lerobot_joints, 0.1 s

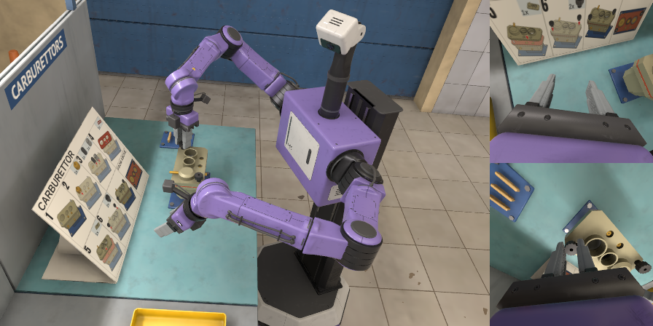R joints 133 32 62 95 93 104 168, 490 -128 143, 0 1 -100, -52 86 1, 24. L joints 110 56 78 98 89 63 -24, 606 172 113, 44 -47 -77, -73 -68 0, 60. Torso joints 653. Base. Camera 737 890 929, -33 -70 -64, -93 36 8
{"right_j1.pos": 133.4, "right_j2.pos": 32.4, "right_j3.pos": 62.1, "right_j4.pos": 95.0, "right_j5.pos": 93.0, "right_j6.pos": 104.1, "right_j7.pos": 168.5, "right_grip.pos": 26, "left_j1.pos": 110.1, "left_j2.pos": 55.8, "left_j3.pos": 78.5, "left_j4.pos": 98.3, "left_j5.pos": 88.7, "left_j6.pos": 63.2, "left_j7.pos": -23.7, "left_grip.pos": 64, "t1.pos": 653.2, "forward.pos": 0.0, "left.pos": 0.0, "turn_left.pos": 0.0}

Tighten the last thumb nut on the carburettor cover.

{"right_j1.pos": 133.4, "right_j2.pos": 32.5, "right_j3.pos": 62.1, "right_j4.pos": 95.0, "right_j5.pos": 93.0, "right_j6.pos": 104.0, "right_j7.pos": 168.9, "right_grip.pos": 14, "left_j1.pos": 110.1, "left_j2.pos": 55.8, "left_j3.pos": 78.5, "left_j4.pos": 98.3, "left_j5.pos": 88.7, "left_j6.pos": 63.2, "left_j7.pos": -23.7, "left_grip.pos": 64, "t1.pos": 653.2, "forward.pos": 0.0, "left.pos": 0.0, "turn_left.pos": 0.0}
